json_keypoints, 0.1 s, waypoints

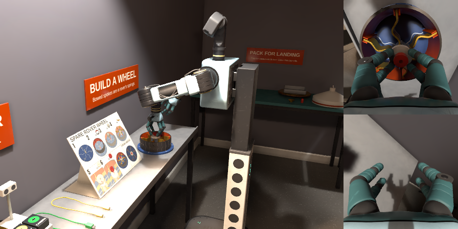R 465 -291 166, 66 -10 -74, 44 -75 49, 69, tips 19 -43 131, 19 43 131, -19 43 131, -19 -43 131. L 410 -6 95, 1 0 -100, 100 -9 1, 27, tips 19 22 131, 19 -22 131, -19 -22 131, -19 22 131. Base. Camera -266 1591 762, 32 -90 -30, -94 -34 2
{"right": {"points": [385.8, -279.7, 255.6, 445.6, -257.6, 144.5, 484.8, -325.0, 188.2], "thumb": [18.6, -42.9, 131.4], "index": [18.6, 42.7, 131.3], "middle": [-18.6, 42.6, 131.3], "ring": [-18.6, -42.7, 131.2]}, "left": {"points": [409.3, -6.8, 215.1, 433.6, -8.5, 95.2, 386.3, -4.2, 95.0], "thumb": [18.7, 21.9, 130.6], "index": [18.6, -21.8, 130.9], "middle": [-18.6, -21.9, 130.7], "ring": [-18.6, 22.0, 130.7]}, "base": [0.0, 0.0, 0.000]}

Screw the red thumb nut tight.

{"right": {"points": [386.2, -279.7, 255.6, 445.8, -257.4, 144.5, 485.3, -324.5, 188.0], "thumb": [18.6, -42.6, 131.4], "index": [18.6, 42.1, 131.3], "middle": [-18.6, 42.4, 131.6], "ring": [-18.6, -42.5, 131.4]}, "left": {"points": [408.7, -7.7, 214.5, 427.9, 9.1, 94.8, 391.7, -21.8, 94.2], "thumb": [19.0, 22.5, 130.6], "index": [18.6, -22.2, 130.8], "middle": [-18.6, -21.8, 130.8], "ring": [-18.6, 21.8, 130.7]}, "base": [0.0, 0.2, 0.000]}
